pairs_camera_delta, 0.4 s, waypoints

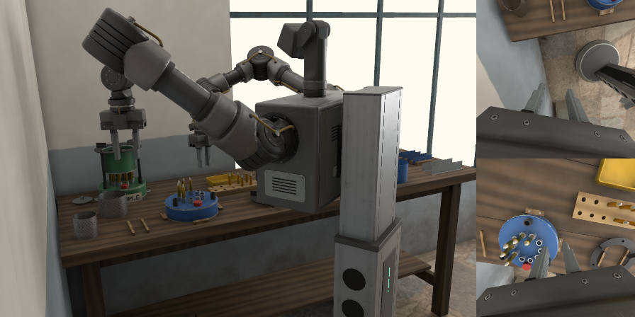R -129 19 1610, 3 97 25, 68 -20 71, 26. L -299 -10 1129, 3 97 25, 100 -4 1, 41. Base. Camera 582, -3 -97 -25

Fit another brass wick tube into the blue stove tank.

R: position x=+75 y=+2 z=+135 rotation rx=-0.3 ry=-15.9 rz=-4.1 | L: position x=+0 y=+0 z=+0 | base forward=+0 left=+0 turn_left=+0.0
